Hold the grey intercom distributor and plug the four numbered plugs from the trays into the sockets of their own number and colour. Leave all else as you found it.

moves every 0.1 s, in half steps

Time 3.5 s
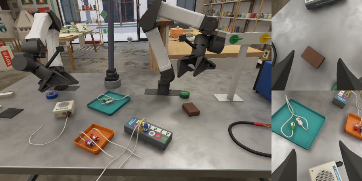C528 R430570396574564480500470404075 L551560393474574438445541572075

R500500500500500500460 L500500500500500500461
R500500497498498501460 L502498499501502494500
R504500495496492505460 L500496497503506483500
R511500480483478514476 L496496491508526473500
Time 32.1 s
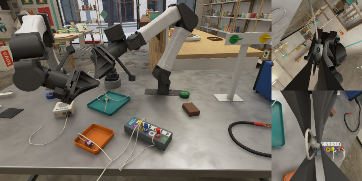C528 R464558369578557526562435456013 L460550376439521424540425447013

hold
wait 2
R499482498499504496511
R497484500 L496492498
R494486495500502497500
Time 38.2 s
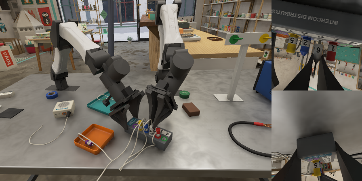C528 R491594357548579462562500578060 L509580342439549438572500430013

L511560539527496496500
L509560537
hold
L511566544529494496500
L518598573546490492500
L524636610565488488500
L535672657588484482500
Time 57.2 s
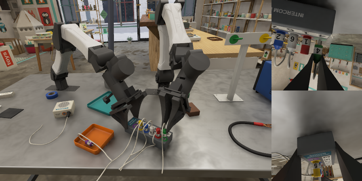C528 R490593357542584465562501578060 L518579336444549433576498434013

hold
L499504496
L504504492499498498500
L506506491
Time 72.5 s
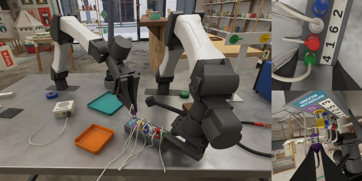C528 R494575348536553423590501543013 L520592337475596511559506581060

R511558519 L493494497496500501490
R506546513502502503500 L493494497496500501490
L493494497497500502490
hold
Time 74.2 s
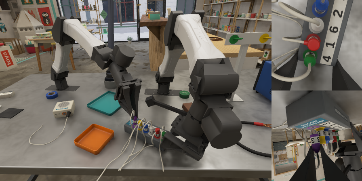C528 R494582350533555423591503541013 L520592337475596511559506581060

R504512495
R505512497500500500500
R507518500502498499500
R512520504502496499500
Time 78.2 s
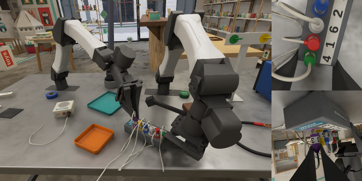C528 R495582349532554422592503540013 L520592337475596511559506581060

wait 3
R466564529518498522500
R455608544526496530500
R430662574541494544500
R392720603558494562500
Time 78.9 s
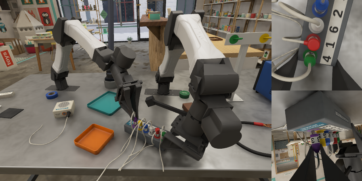C528 R494584350532555423591504540013 L520592337475596511559506581060

R346776646579492584500
R301824687597490603500
R274844714608490615500
R257850731615490622500
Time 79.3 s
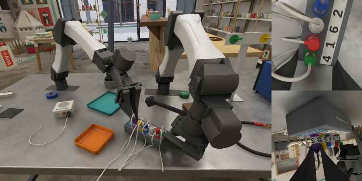C528 R493587351531557424591505541013 L520593337475596511559506581060

R250850738618490625500
R246850741
R253836736
R271818720610490614500
R335754661583492586500
R403676595553494553500
R452596546527498528500
R491516509505502504500
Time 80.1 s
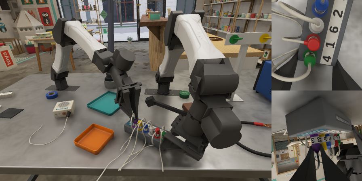C528 R494586350532555423592502540013 L520593337475596511559506581060

R507466493491502491500
R516434481484504484500
R509458489491502491500
R500490500499500498500
R499498506501498502500
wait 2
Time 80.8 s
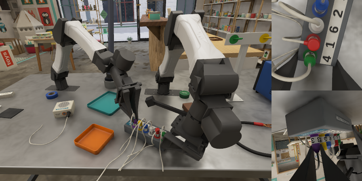C528 R494585350532554422592501539013 L520593337475596511559506581060

R498498501500500500510 L493494497
R498498504501500502507 L493494500498500501515
R498494511
R493490517 L494494499
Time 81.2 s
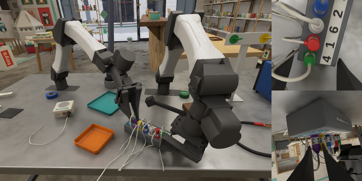C528 R494585350532554422592502539020 L520593337475596511559506581075

R486482529 L500492497
R478470542 L507488495501500502500
R474458550 L513474491
R467454550499502498540 L522456482499500498500
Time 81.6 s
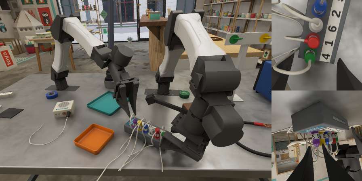C528 R491581356532554422592502539020 L521590337475596511559506581075

R447456543503504498540 L531432478494500499500
R420462532508506501540 L536412482490500497500
R400466529512506504523 L540394487482500495500
R385468520515508504500 L538382495475500493500
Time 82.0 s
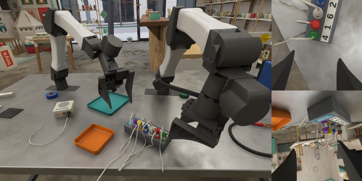C528 R479575361530557424593501537075 L527576333477597505559510580075

R376470519518510505500 L523388515467504491500
R373472518519510506500 L507402537459508490500
R374472523519508506500 L490430569449508487500
R379474522519508506500 L481460594444508486500
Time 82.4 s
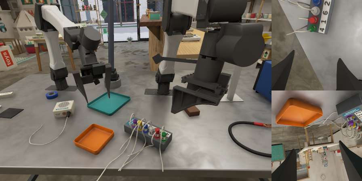C528 R458570363524565428595500532075 L527560340482597481562526574075

R385474525518508505500 L471482611440508484500
R396478522518508505500 L466494612441508486500
R421484519514506502500 L475502586455506488500
R449492514 L485508552473502492500
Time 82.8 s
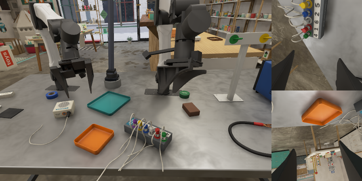C528 R443566365520571433596499527075 L523558357487587452568543560075

R471498511 L493510522487500495500
hold
L498502504
R493500507
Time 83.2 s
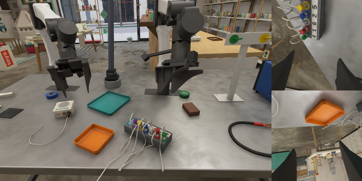C528 R441566366519572433596499527075 L522559359488586450568544559075

hold
hold
hold
hold
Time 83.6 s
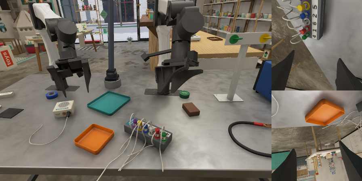C528 R441566366519572433596499527075 L522559359488586450568544559075

hold
hold
hold
hold
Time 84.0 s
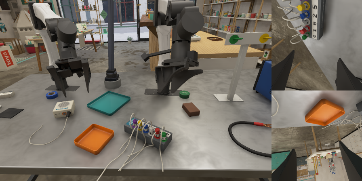C528 R441566366519572433596499527075 L522559359488586450568544559075

done
